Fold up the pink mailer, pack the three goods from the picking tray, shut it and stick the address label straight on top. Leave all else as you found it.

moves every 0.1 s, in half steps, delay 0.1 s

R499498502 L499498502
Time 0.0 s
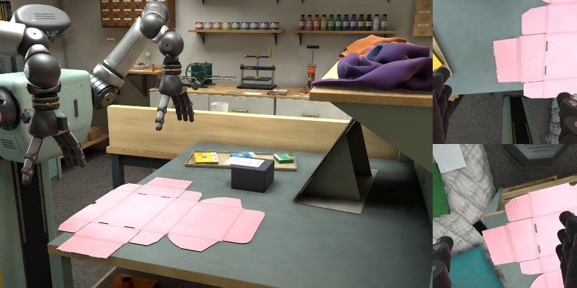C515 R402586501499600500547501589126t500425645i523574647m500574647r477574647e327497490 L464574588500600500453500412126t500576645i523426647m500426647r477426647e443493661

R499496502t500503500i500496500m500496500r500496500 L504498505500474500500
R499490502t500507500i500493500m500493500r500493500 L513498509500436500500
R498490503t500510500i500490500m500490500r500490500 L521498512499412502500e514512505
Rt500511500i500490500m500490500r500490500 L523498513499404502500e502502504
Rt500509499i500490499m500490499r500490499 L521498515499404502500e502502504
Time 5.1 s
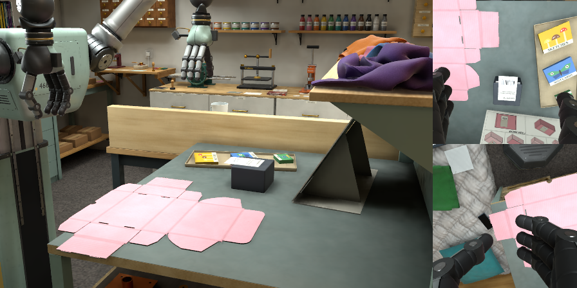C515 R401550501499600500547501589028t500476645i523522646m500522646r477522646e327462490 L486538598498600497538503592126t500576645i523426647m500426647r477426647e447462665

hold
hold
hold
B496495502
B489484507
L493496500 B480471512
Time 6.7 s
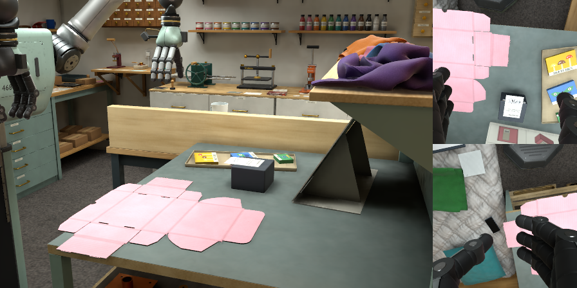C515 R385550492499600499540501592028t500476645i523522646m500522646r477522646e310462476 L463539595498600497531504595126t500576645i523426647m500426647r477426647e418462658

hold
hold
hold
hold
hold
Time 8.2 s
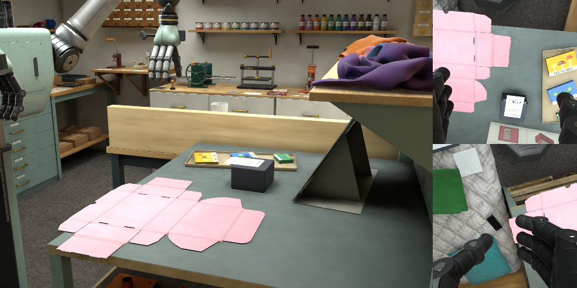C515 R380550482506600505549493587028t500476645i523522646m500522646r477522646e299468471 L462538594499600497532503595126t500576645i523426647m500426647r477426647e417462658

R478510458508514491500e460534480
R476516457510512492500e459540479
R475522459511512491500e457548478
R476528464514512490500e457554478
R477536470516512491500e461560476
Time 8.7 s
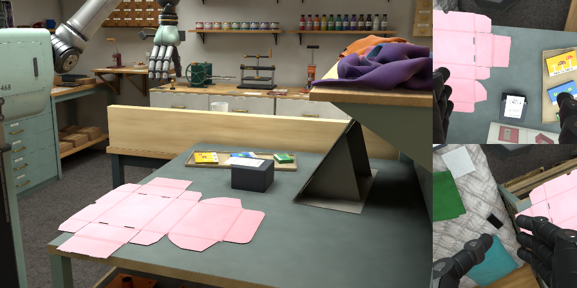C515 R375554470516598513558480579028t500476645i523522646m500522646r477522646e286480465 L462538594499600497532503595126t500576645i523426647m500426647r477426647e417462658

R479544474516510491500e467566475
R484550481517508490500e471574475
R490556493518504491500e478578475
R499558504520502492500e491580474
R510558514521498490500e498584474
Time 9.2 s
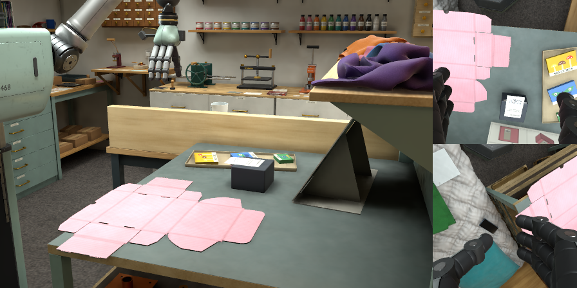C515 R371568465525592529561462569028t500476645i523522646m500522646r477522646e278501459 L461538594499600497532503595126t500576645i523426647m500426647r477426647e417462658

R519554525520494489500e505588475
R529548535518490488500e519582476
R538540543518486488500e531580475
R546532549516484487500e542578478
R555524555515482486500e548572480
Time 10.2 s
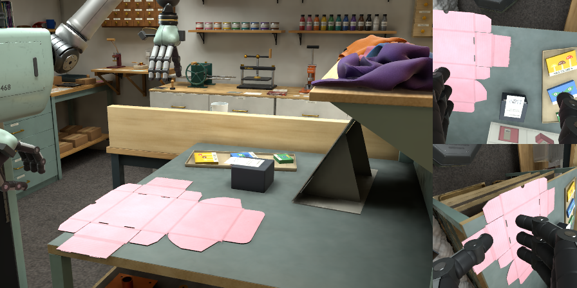C515 R395586490528573562528432567028t500476645i523522646m500522646r477522646e302535448 L462538594499600497532503595126t500576645i523426647m500426647r477426647e417462658

R552498572497470491500e594506494
R547496566494470491500e590494499
R542496563491470492500e587484504
R540496559487470494500e588472507
R534496553485472494500e584462512 Le502502497
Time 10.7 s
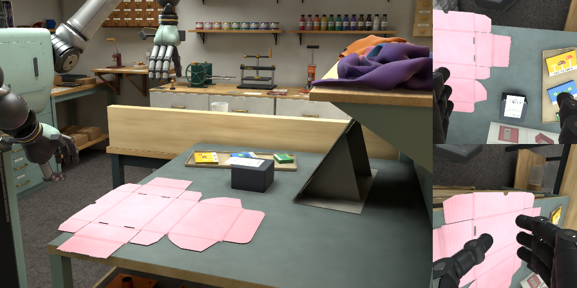C515 R409586508515574566502433574028t500476645i523522646m500522646r477522646e326532448 L462538594499600497532503595126t500576645i523426647m500426647r477426647e417463658

R528494544482472495500e582452515
R525494534480474494500e573446521
R524498526477476494500e569446523 Le503502495
R522494517476478496500e562440526
R518494505475480497500e558438532
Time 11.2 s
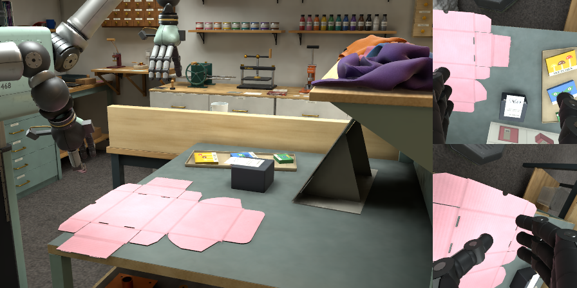C515 R416586517504584554479448583028t500476645i523522646m500522646r477522646e345518454 L462538594499600497532503595126t500576645i523426647m500426647r477426647e417462658

R517490497473482496500e549432534
R516490491473482496500e544434535
R515488486473486496500e538438536
R514486480472488498500e533440537
R511484476475490497500e527442538
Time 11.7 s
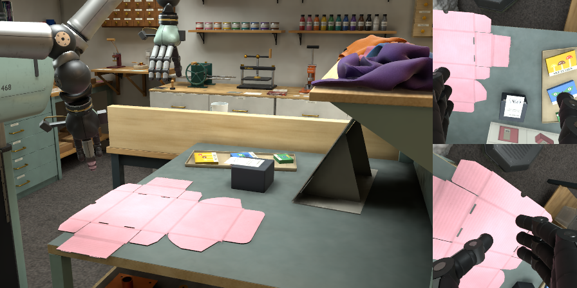C515 R421584514499595532465469588028t500476645i523522646m500522646r477522646e355500462 L462538594499600497532503595126t500576645i523426647m500426647r477426647e417462658

R511482474477490499500e521444536
R509480472478492497500e518450534
R509480472478494497500e515456532
R508482474480496498500e511462530
R507482476484496499500e510468528
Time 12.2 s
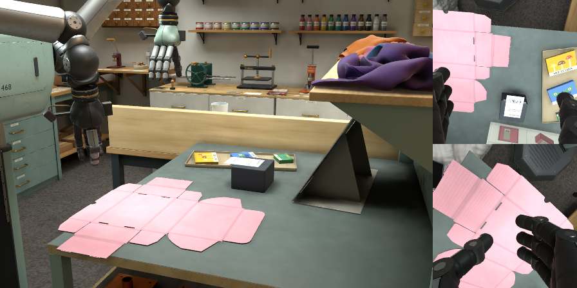C515 R425579506499599512457489590028t500476645i523522646m500522646r477522646e358487471 L462538594499600497532503595126t500576645i523426647m500426647r477426647e417462658

R505482479487496498500e506472523
R502484482489498498500e506478519
R500488486491500499500e506484516
R500492490493500500500e506490512
R501494496e506494509
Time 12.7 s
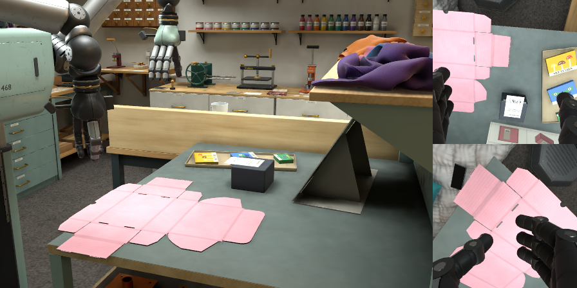C515 R426576500500600501455499589028t500476645i523522646m500522646r477522646e358481475 L462538594499600497532503595126t500576645i523426647m500426647r477426647e417462658

hold
hold
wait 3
R496500499
hold
hold
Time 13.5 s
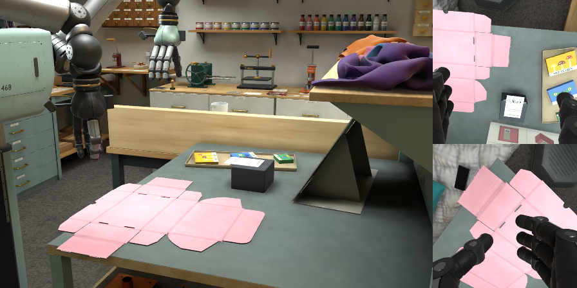C515 R426575500500600500455500589028t500476645i523522646m500522646r477522646e358481475 L462538594499600497532503595126t500576645i523426647m500426647r477426647e417462658

R495502507498498499500 L498506496
R487522537493486493500 L499540477
R480542569489472485500 L499576458501500498500
R476554585484466481500 L502594448
R476554585484466481500 L503594446
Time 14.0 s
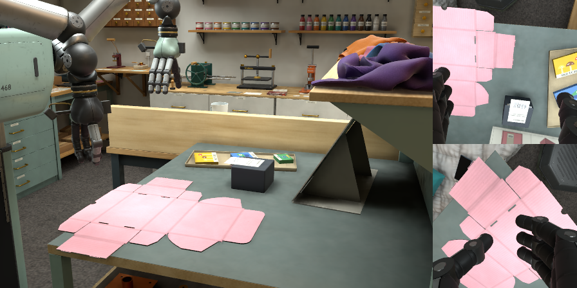C515 R423583512509599493441511580028t500476645i523522646m500522646r477522646e361482477 L462552586499600498532503595126t500576645i523426647m500426647r477426647e424468653

R474554587485466483500 L503596446500500500500e540540445
R476552585485466483500 L502594448501500498500e538544441
R474554584486466481500 L502592448e545562446
R473556586486466481500 L500596447e543568445
R474556587484466481500 L502596448501500498500e535564439
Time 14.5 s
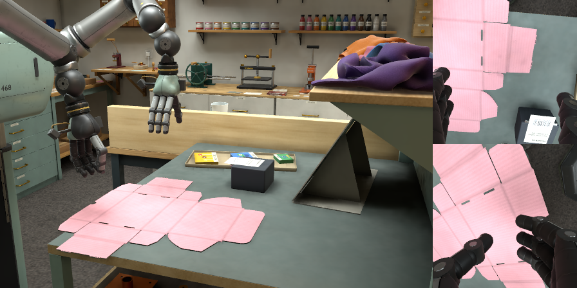C515 R417598535529594485423533555028t500476645i523522646m500522646r477522646e376485491 L463578571499600499532501595126t500576645i523426647m500426647r477426647e435482639

R476554585484466481500 L502594448e526560433
R474554584485466483500 L502594448e520560431
R476550578487468484500 L502594448
R482530548492480490500 L503592446499500497500
R491510516 L501586450
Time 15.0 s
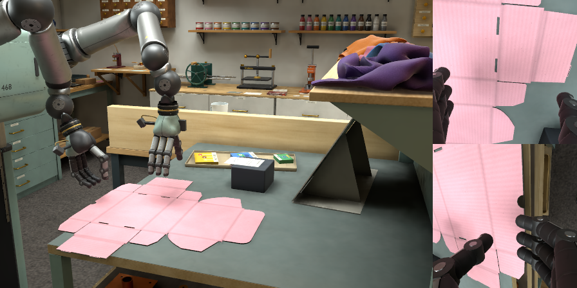C515 R412611555547587485417549527028t500476645i523522646m500522646r477522646e393494519 L464605557499600500531501595126t500576645i523426647m500426647r477426647e440498620

L499552466501500498500
L497516486
L497498501
hold
hold
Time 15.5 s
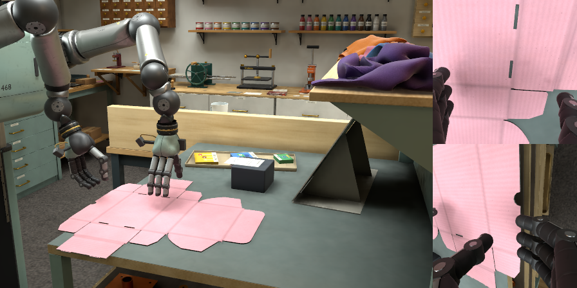C515 R412611555547587485417549527028t500476645i523522646m500522646r477522646e393494519 L464612552500600500531500595126t500576645i523426647m500426647r477426647e440504615

hold
R499498497 L499498497
R499498497
hold
R497498501498500499500
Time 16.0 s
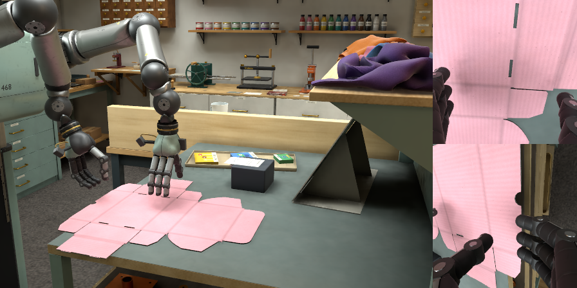C515 R412611555547587485417549527028t500476645i523522646m500522646r477522646e393494519 L464612552500600500531500595126t500576645i523426647m500426647r477426647e440504615

hold
hold
R501516503499500497500 L499516502
R501532506499500494500 L499536502
R500538507499500494500 L498544503
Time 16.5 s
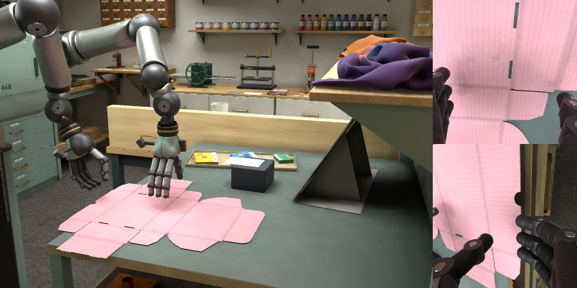C515 R413614555549586484418551526028t500476645i523522646m500522646r477522646e395497522 L464615552500600500531500595126t500576645i523426647m500426647r477426647e441506615

R500532507499500494500 L498538503e507538497
R498526503499500494500 L497528501e507538500
R496520502497500493500e511532512 L497522501e506532499
R496518499497500493500e510538507 L497518501
R497518501499500494500e508536503 L497522501
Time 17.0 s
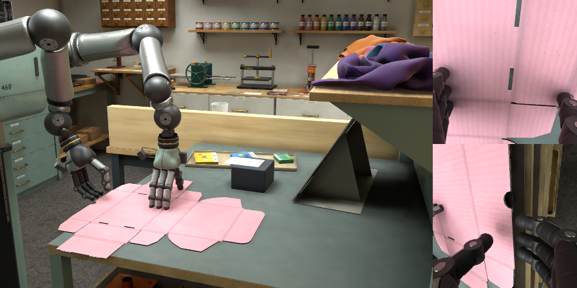C515 R413621556553583483421556525028t500476645i523522646m500522646r477522646e398506528 L464622553500600499531501595126t500576645i523425646m500426646r477426646e442513615

R500512500e504522498 L497522501
Re501510496 L497522501
hold
hold
Lt500498501
hold
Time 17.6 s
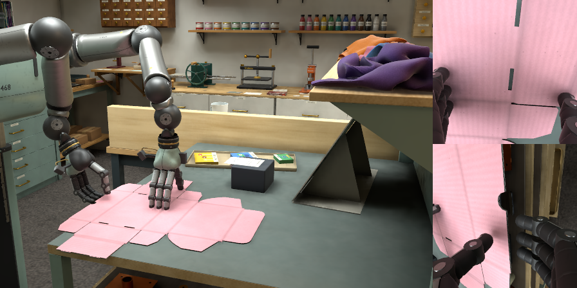C515 R413623557554582482422557525028t500476645i523522646m500522646r477522646e398509527 L464622552500600498531502595126t500577644i523426646m500426646r477426646e442514615

R504502498 L497524501
R511506498 L497526501i500501501m500501501
R515506496 L497528501
R519500494 Lt500497502
R519490494501500503500
R516480494502500508500 Lm500501500
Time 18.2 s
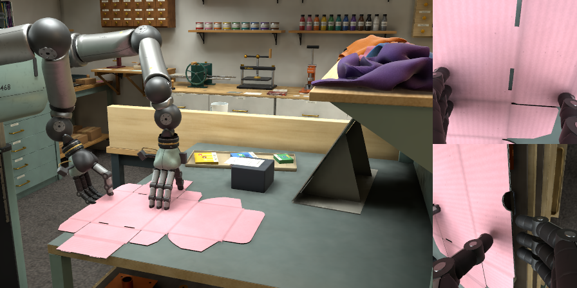C515 R416624556554582482422557525029t500476645i523522646m500522646r477522646e398509524 L464622552499600498531502595126t500577644i523426647m500426647r477426647e442514615

R512466494503500509500 Lt500496501i500501500r500501500
R513450492
R516442487501500496500r500499500
R525438481496500488500 Lt500495502i500502501
R539446478494500484500i500497500m500497500 Lr500500501
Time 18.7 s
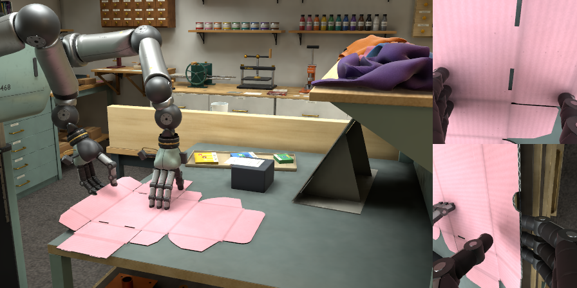C515 R420613554553583483421555526031t500476645i523525647m500525647r477525647e394498516 L464622552499600498531502595126t500577644i523425646m500426646r477426646e442514615

R556462475494500484500r500497499e489474498
R566482475495500487500i500496499m500496499r500496499
R570502473496500488500i500495499m500495499 Lt500495503
R562520477r500496499 Lm500502501r500502501
R550530481 Lt500494503i500503502
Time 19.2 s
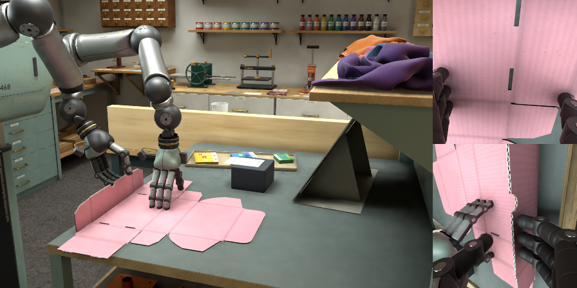C515 R435607548562576480428565523028t500476645i523522646m500522646r477522646e393498513 L464622552500600498531501595126t500577645i523425646m500425646r477425647e442514615

R535532485501500503500
R524532490501500506500
R515524493i500501500m500501500r500501501 Li500503501
R512516494i500503501m500503501r500503502 Lt500494502r500502500
Ri500505502m500505502r500505503 Lm500502501
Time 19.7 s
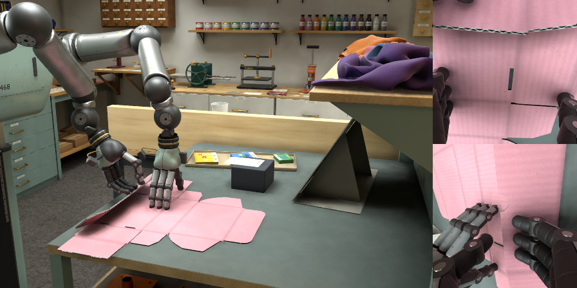C515 R440613546560578481426563524023t500476645i523517645m500517645r477518644e393502510 L464622552500600498531501595126t500576645i523425647m500426646r477426647e442514615

Ri500507503m500507503r500506503 Li500504501
Ri500508503m500508503r500507503
Ri500508503m500508503r500508503
Ri500509503m500509503r500508503 Lt500493503
Ri500510503m500510503r500509503
Ri500510503m500510503r500509504 Lr500502501
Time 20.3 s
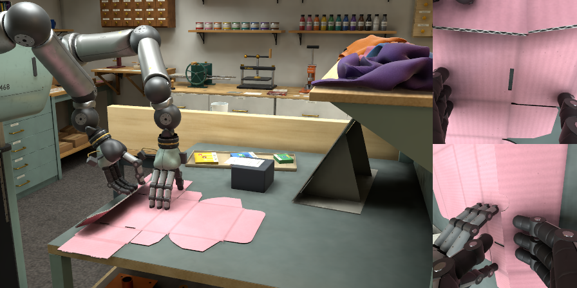C515 R441612546560578481426563524025t500476645i523519645m500519645r477520645e393501510 L464622552500600498531501595126t500577644i523425646m500426646r477426646e442514615

Ri500511503m500511503r500509504
Rr500509504 Lt500492503i500505502m500503501
Ri500511503m500511503r500510504
hold
Ri500511503m500510503
Rm500510503r500510503
Rr500511503 L496528502i500505503
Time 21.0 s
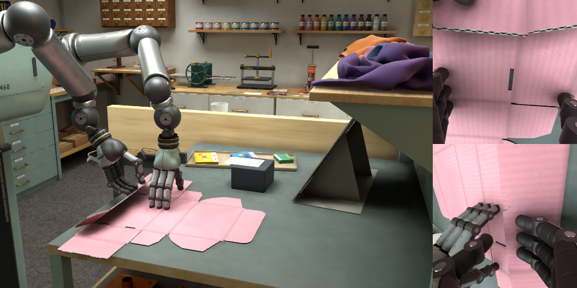C515 R441612546560578481426563524028t500476645i523522646m500522646r477521646e393501510 L464622552500600498531501595126t500576644i523425646m500426646r477426646e442514615

Rm500510503 Lm500503502
Lt500491504i500506503r500503502
Ri500511503m500511503
Rr500511503
Lm500504501
Rr500511503 Lr500503501
Rr500512503 Li500506502
Lt500491503
Li500506502
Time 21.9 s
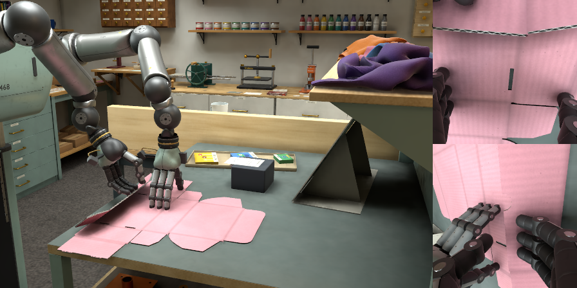C515 R441612546560577481426563524029t500476645i523522647m500523647r477522647e393501510 L464622552500600498531502595126t500576644i523426646m500426646r477426647e442514615

hold
Li500507502
hold
Rr500512503
Lt500490504
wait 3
Rr500513503 Li500507503r500503501
Lr500503500
Lt500489504
hold
hold
Li500508503
hold
Lr500503502
hold
Ri500510502r500513503 Lm500504502
hold
hold
Ri500510502
Lt500489504i500509503
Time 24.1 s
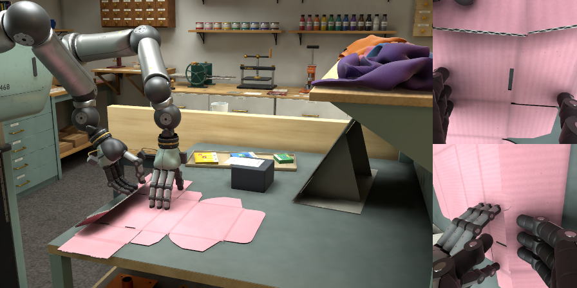C515 R441612546560577481426563524029t500476645i523524647m500523647r477522647e393501510 L464622552500600498531501595126t500576645i523426646m500426647r477426647e442514615

hold
hold
Ri500509502 Lt500488505
Rr500514503
hold
Ri500508502
hold
hold
Rm500509502 Lt500488504i500509504
hold
hold
Ri500507502
Lm500505501
Li500510503
hold
hold
Ri500506502 Lm500504502
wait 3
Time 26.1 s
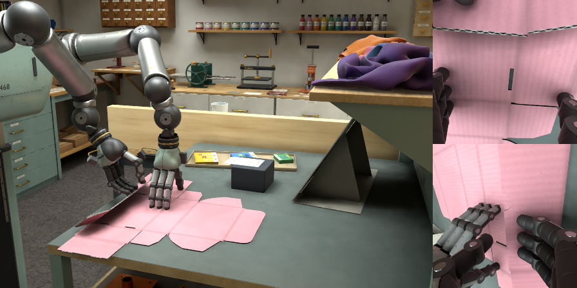C515 R441612546560577481426563524029t500476645i523523647m500523647r477522647e393501510 L464622552500600498531501595126t500576645i523426646m500426646r477426647e442514615

hold
Lt500488504
hold
Ri500505501
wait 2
R502516497i500505502m500508502 Li500511504
R481494504
R456472511i500504502r500514502e496470519
R437462515i500499500m500501500r500508501e495462528
R423464513500500500500t500497500i500499499m500497499r500497499e494464527
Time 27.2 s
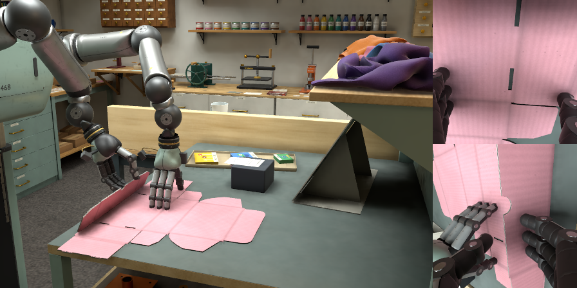C515 R433607548560578481426563524036t500476645i523527648m500530648r477535649e392496512 L465622552499600499531502595126t500576645i523426647m500426646r477426647e442514615

R421466495504500505500t500494500i500502498m500499498r500495498
R429470473512498511500t500491500i500506499m500503499r500497498
R445484457522496517500i500505499m500504499e438472382
R458498452529496525500e413492344 Lm500505502
R463504451532494527500e394522330
